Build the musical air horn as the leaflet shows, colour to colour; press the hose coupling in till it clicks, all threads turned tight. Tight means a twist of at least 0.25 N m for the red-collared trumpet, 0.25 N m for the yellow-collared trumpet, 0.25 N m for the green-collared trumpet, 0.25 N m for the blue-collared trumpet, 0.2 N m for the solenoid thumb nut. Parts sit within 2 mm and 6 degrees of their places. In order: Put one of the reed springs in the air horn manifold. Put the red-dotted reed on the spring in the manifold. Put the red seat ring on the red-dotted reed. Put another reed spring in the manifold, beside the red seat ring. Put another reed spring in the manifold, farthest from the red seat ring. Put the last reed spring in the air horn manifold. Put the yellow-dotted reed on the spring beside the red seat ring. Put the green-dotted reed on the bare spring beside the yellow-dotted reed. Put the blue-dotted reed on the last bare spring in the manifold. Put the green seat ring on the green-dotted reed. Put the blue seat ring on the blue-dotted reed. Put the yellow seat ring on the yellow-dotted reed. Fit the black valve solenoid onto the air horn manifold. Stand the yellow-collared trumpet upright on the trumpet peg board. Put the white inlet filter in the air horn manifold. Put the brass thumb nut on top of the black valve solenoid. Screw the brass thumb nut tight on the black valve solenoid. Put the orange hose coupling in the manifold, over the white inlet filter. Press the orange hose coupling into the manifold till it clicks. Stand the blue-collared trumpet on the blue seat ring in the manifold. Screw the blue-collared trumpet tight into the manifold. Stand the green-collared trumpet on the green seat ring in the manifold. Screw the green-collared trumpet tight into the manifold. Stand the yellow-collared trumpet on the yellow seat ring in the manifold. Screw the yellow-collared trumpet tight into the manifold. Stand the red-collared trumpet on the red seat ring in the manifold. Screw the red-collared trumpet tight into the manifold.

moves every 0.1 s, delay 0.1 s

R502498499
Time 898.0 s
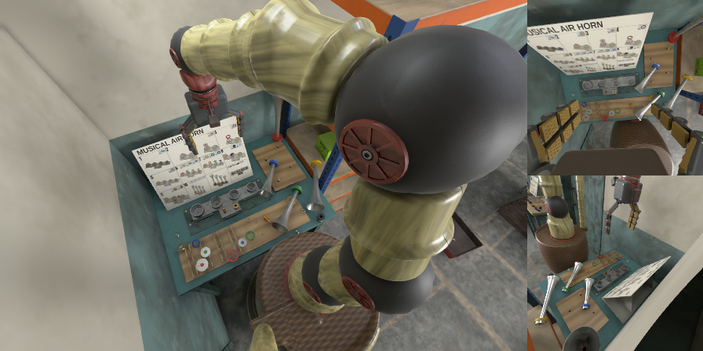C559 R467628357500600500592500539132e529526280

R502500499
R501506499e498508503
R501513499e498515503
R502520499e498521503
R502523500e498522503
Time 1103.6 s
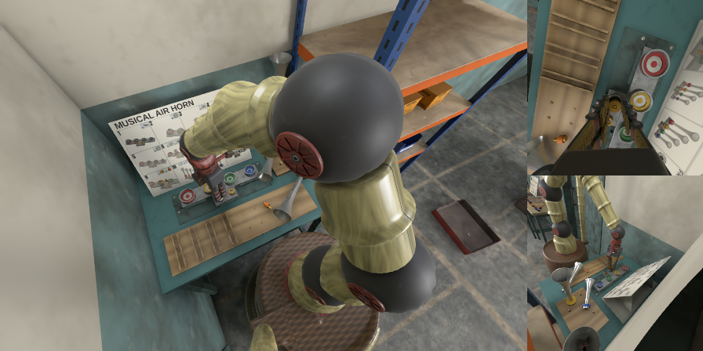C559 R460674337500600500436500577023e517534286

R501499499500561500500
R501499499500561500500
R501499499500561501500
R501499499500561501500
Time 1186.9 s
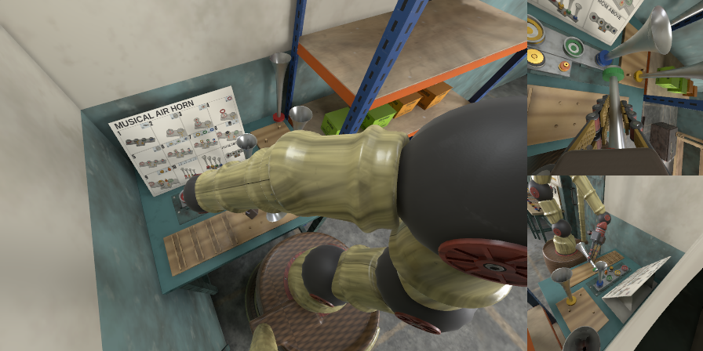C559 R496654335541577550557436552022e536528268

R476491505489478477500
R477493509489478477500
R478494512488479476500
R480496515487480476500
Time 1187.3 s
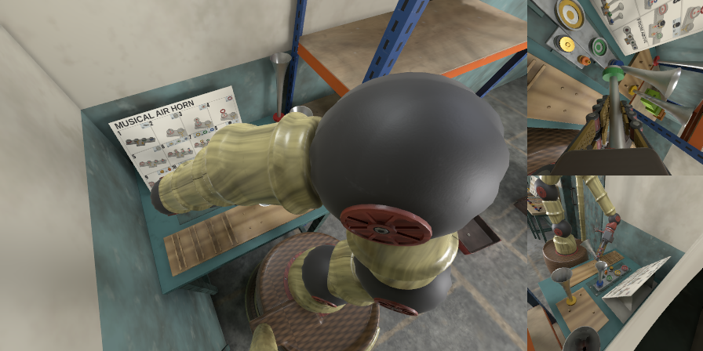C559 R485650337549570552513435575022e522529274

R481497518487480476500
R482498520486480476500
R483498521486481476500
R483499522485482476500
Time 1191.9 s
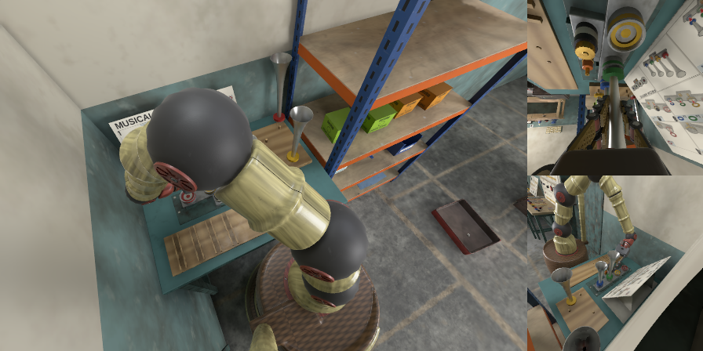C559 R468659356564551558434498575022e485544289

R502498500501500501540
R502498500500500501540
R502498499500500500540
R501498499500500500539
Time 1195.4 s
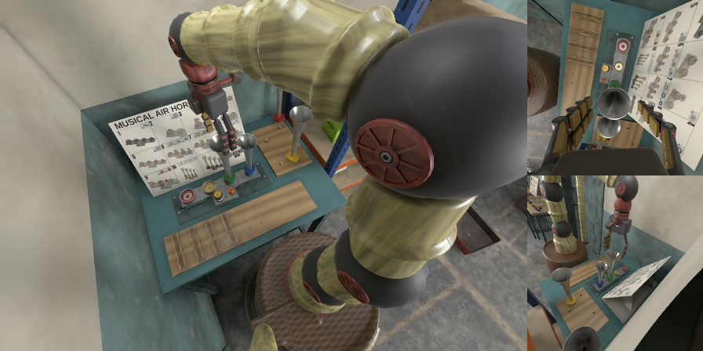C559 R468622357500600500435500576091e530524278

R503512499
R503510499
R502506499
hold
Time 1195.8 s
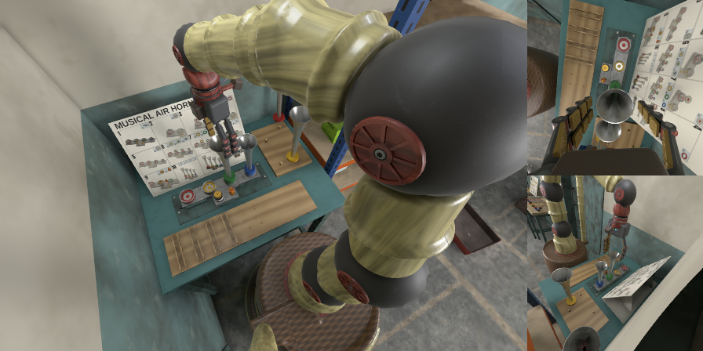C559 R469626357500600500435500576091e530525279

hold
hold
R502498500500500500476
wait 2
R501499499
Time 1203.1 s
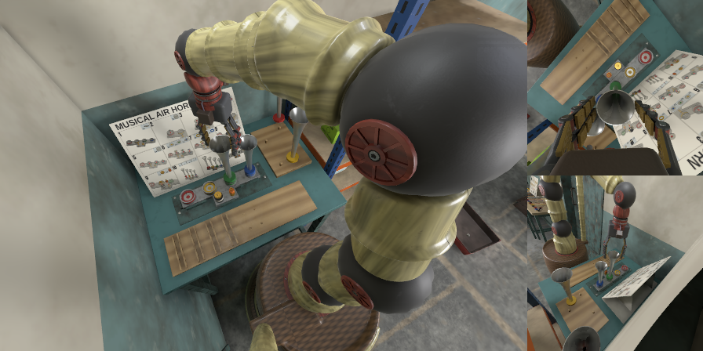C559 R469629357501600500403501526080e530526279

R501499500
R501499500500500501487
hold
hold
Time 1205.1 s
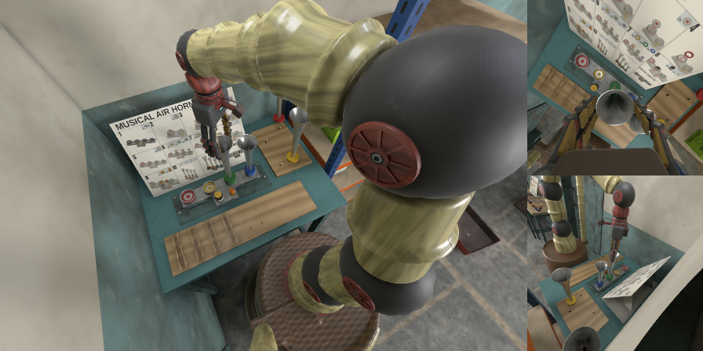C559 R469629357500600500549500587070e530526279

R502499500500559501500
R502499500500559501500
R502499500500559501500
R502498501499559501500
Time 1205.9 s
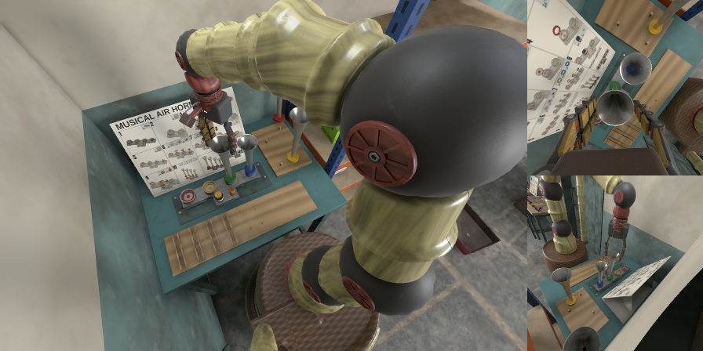C559 R469629357500600500580500441070e530526279

R503499500501559500500
R503499500501558500500
R502498500500558500500
R502498500500559500500
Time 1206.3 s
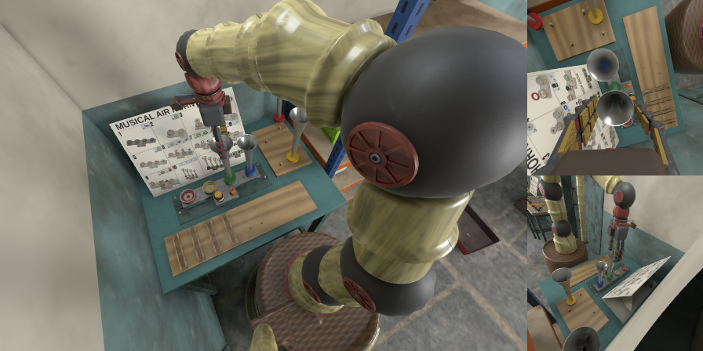C559 R469629357500600500509500400070e530526279

R503498500500559500500
R503498500500546501500
R503498500500523500500
R503498500500506500500
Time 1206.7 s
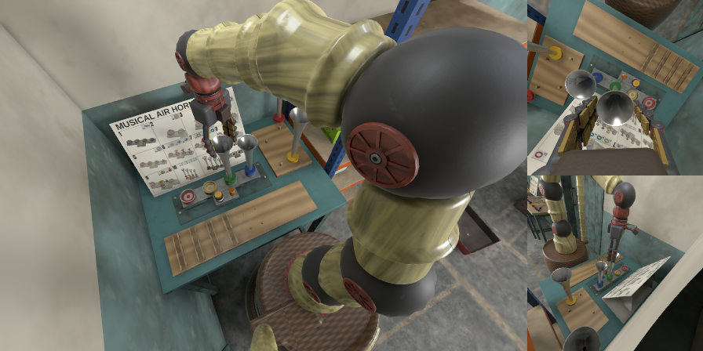C559 R469629357500600500440500420070e530526279

hold
hold
R503498500500500500510
hold
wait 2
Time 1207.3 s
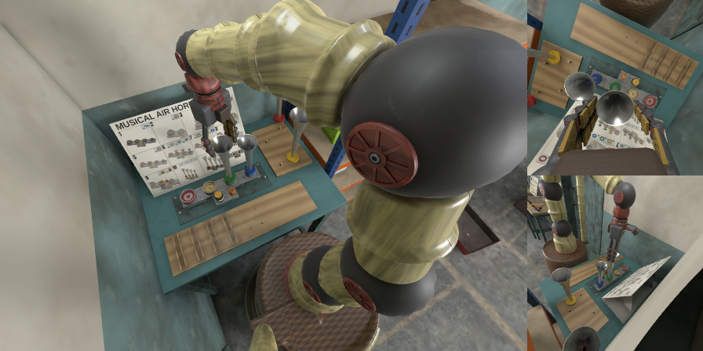C559 R469629357500600500438500421070e530526279

hold
hold
hold
hold
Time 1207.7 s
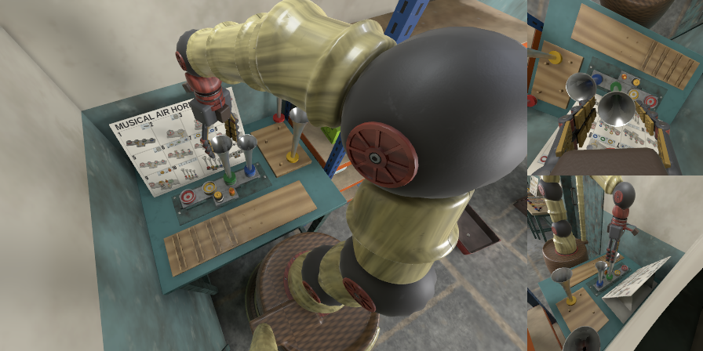C559 R469629357500600500439500421080e530526279

R500499499500487500500
R500499499500465500500
R501498499500448500500
R501498500500442501500
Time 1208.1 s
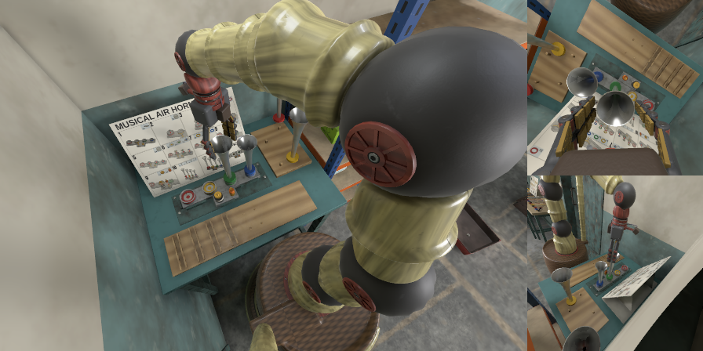C559 R469629357501600500450500414080e530526279

R502498500500441501500
R502498499500441500500
R501498499501441500500
R501499499501442500500
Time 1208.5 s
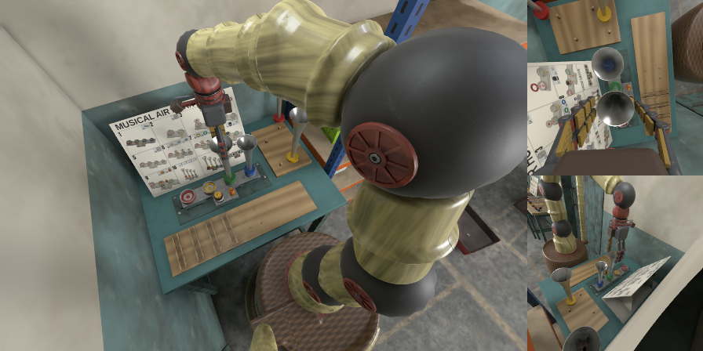C559 R469629357500600500540500408080e530526279

R502499499500442500500
R502498500500441500500
R501498500500441500500
R501499500500442500500
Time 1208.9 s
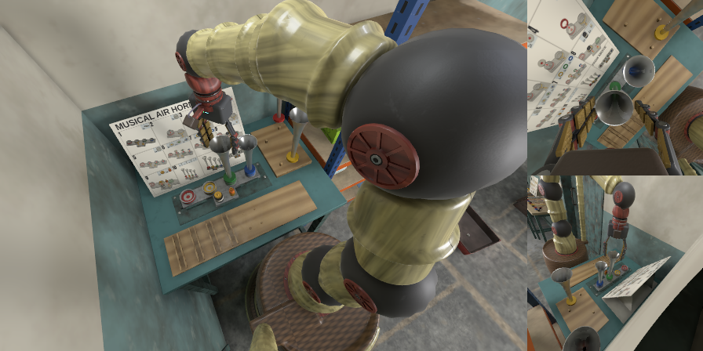C559 R469629357500600500595500470080e530526279

R501499499500442500500
R502498500501442500500
R502498500501441500500
R502498499501441500500
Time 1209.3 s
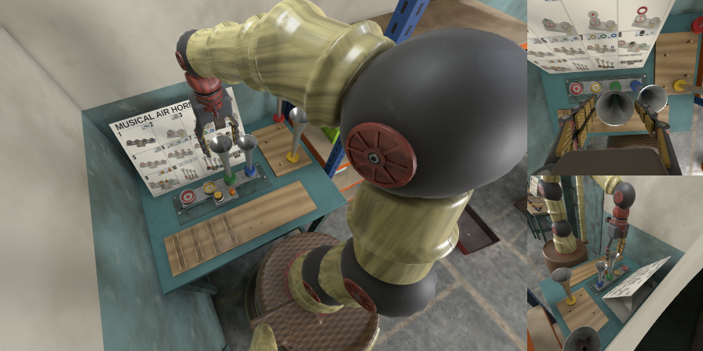C559 R469629357500600500586500551080e530526279

R501499499500442500500
R501499499500442500500
R501499500500442500500
R501498500501441500500
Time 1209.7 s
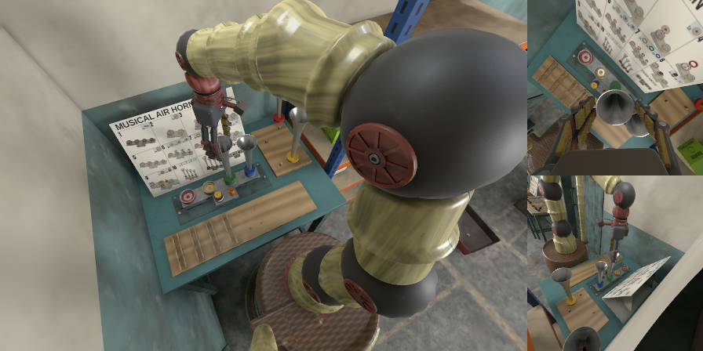C559 R469629357500600499518501598080e530526279

R502498500501441500500
R502498499501442500500
R501499499500442500500
R501499499500441500500
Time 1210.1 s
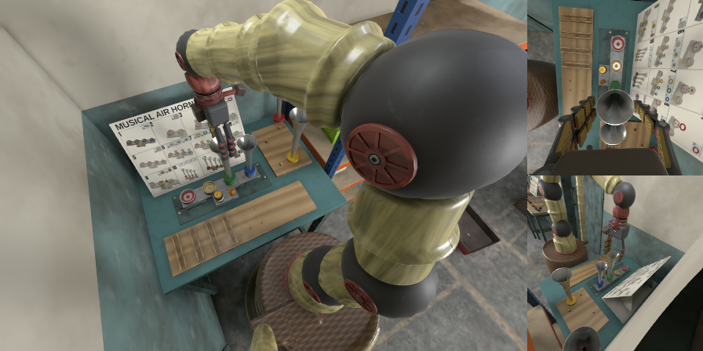C559 R469629357500600500438500578080e530526279

R501499500500454500500
R501498500500477500500
R502498499
hold
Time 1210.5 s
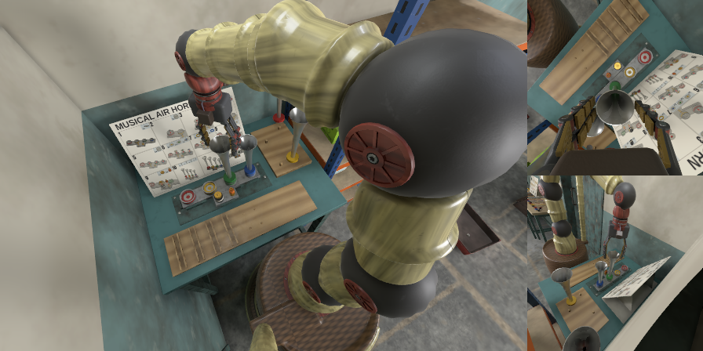C559 R469629357500600500404500526080e530526279

hold
hold
R501499500500500500487
hold
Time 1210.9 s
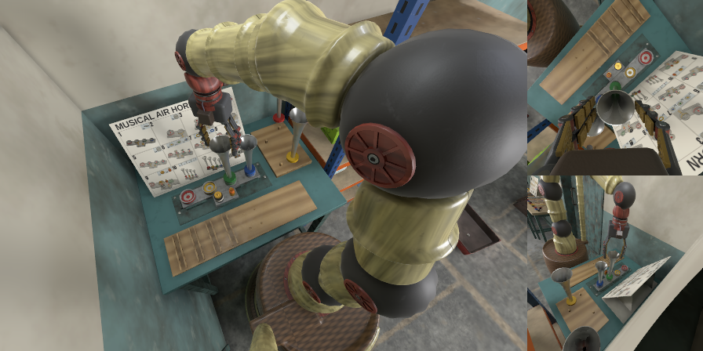C559 R469629357500600500404500526080e530526279

hold
hold
hold
hold
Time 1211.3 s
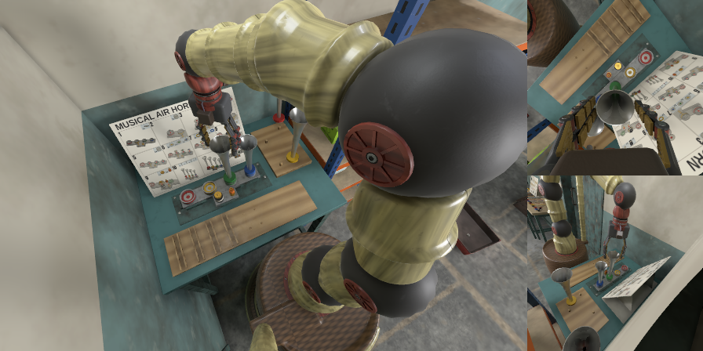C559 R469629357501600500404501526078e529526279

R501498499
hold
R502498499500504500500
R502498499500524500500
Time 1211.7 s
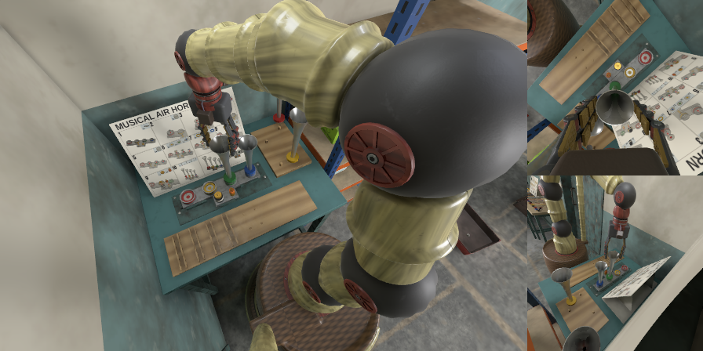C559 R469629357500600500404500527070e530526279

R502498499500545500500
R502498499500556500500
R502498499500558500500
R502498499500559500500
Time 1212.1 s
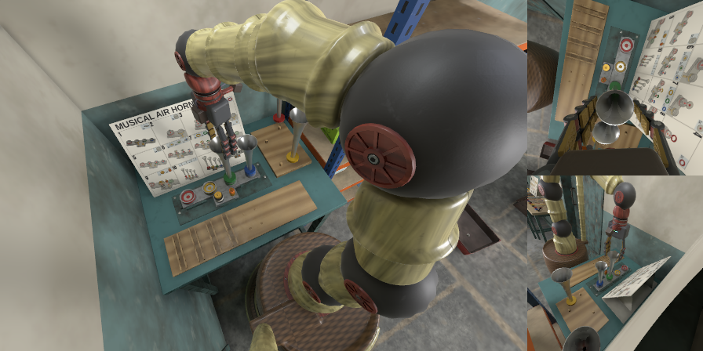C559 R469629357500600500439500579070e530526279

R502498499500559501500
R501498499500559501500
R501498499500559500500
R501498499500558500500
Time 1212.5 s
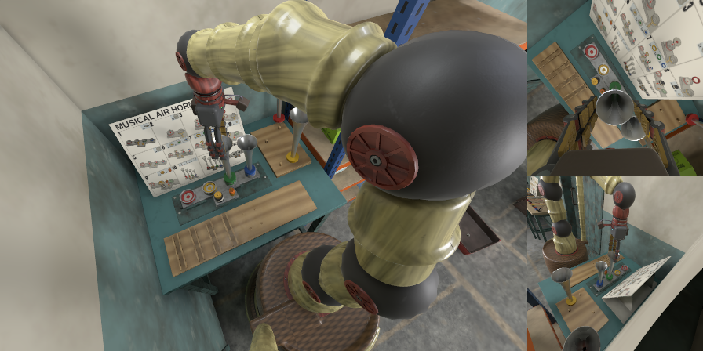C559 R469629356500600500509500600070e530526279

R501498500500558500500
R501498500500559501500
R501498500500559501500
R502498500500559501500
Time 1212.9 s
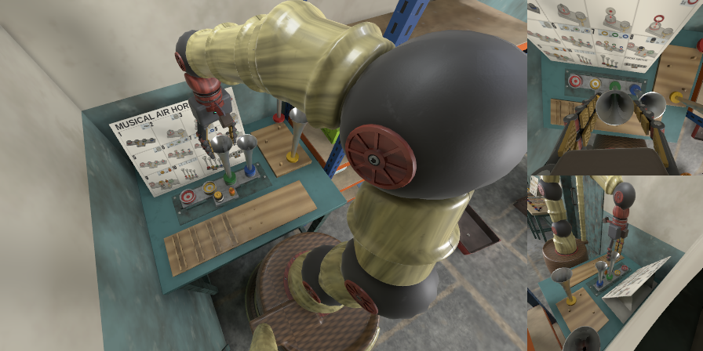C559 R469629357500600500587500550070e530526279

R502498500500558500500
R502499500500558501500
R502499500500559501500
R502499500500559500500
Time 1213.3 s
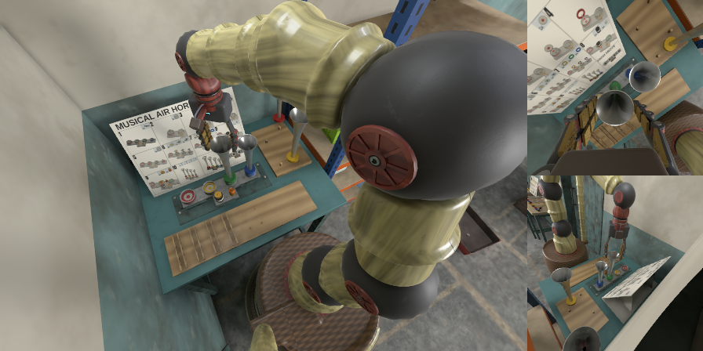C559 R469629357500600500595500469070e530526279

R502499500500559500500
R502499500500559500500
R502499500500559501500
R502499500500558500500
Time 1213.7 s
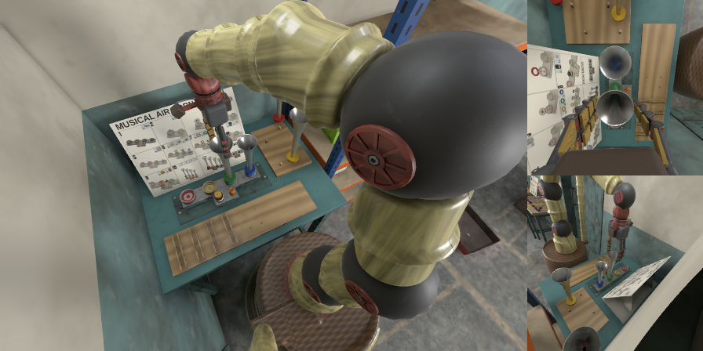C559 R469629357500600500538500408070e530526279

R502499500500558500500
R502499500500559500500
R502499500500555500500
R502499500500535500500
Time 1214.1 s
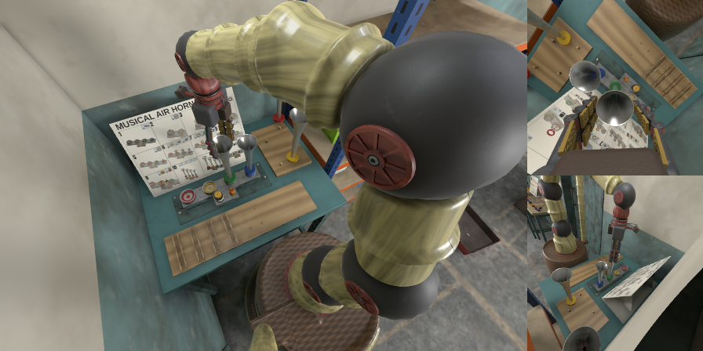C559 R469629357500600500456500410070e530526279

hold
R502498500500502500500
hold
hold
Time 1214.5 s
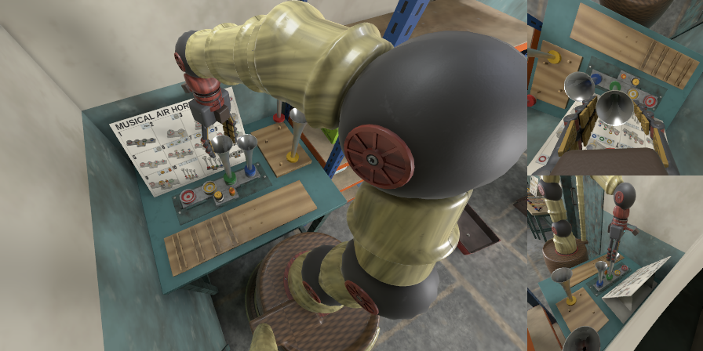C559 R469629357501600500438500421070e530526279

R502498500500500500510
hold
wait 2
R502499500500499501500
R502499499
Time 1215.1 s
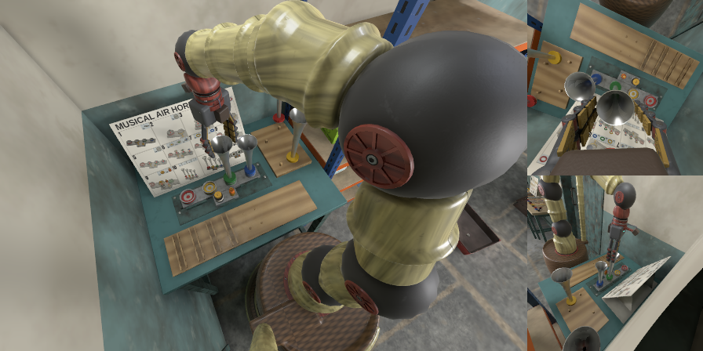C559 R469629357501600500438500422077e530526279

R502499498500496500500
R501498499500476500500
R500498499500455500500
R500498499500443500500
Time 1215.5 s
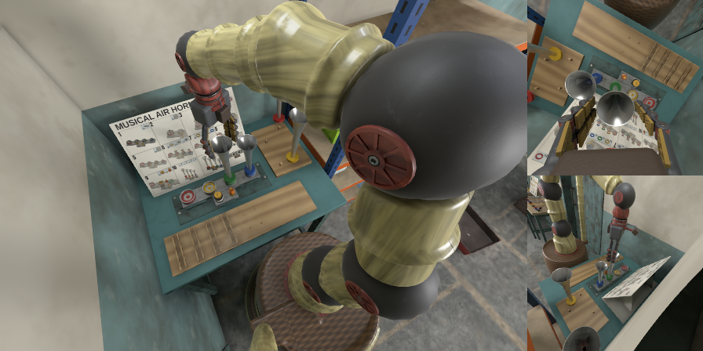C559 R469629357500600500449500414080e530526279

R501499499501441500500
R502499499501441500500
R502498499500442500500
R502498500500442500500
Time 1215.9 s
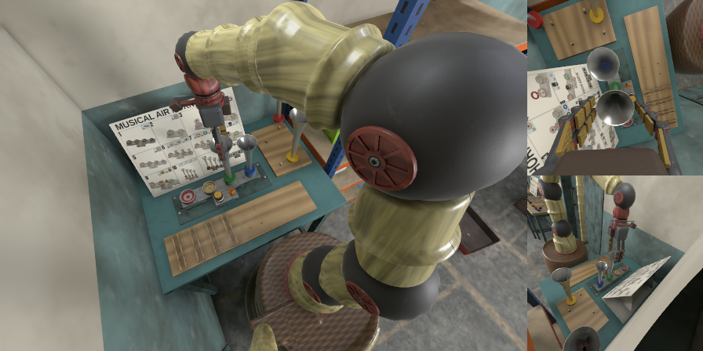C559 R468630356500600501530500405080e530526279

R501498500500441500500
R501499499500441500500
R501498499500441500500
R502499500500442500500
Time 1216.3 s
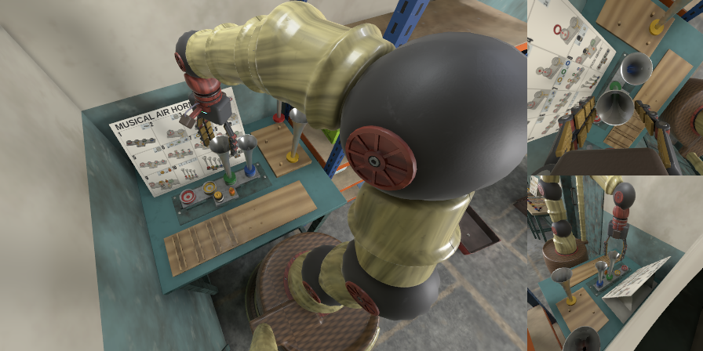C559 R468629356500600500592500460080e530526279

R502498500501442500500
R502499500501441500500
R502498499500441500500
R501499499500441500500
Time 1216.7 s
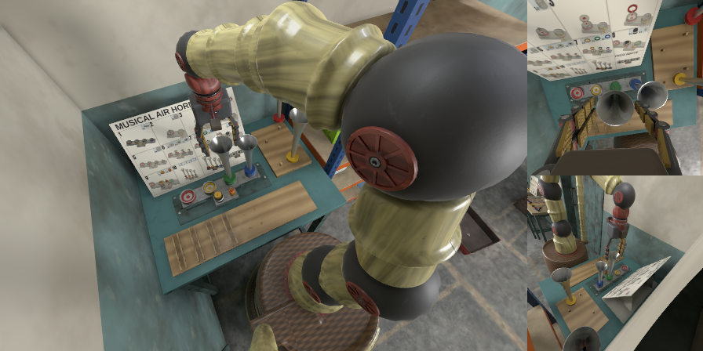C559 R468629357500600500591500543080e530526279

R501498500500442500500
R501499499501442500500
R502498499501441500500
R502499499501441500500
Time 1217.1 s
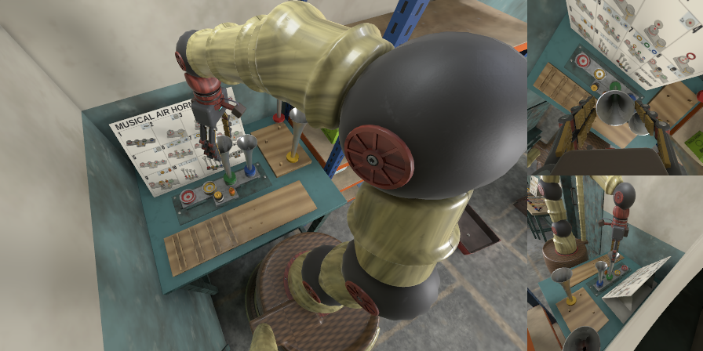C559 R468629356500600500528500596080e530527279

R501498500500442500500
R501499500500442500500
R501498500500441500500
R502498499501441500500
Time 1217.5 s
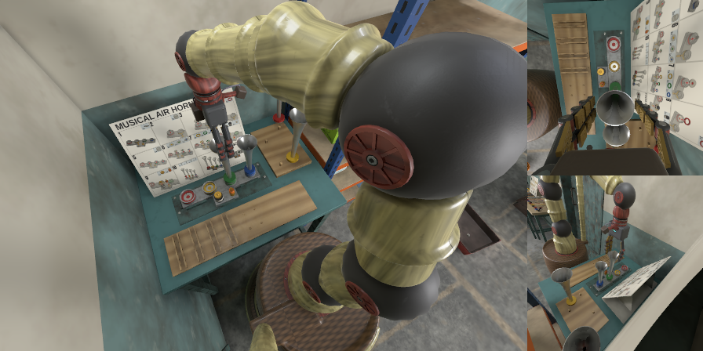C559 R468629357500600500446500584080e530527279

R502498499501445500500
R501499499500465500500
R501499499500487500500
hold
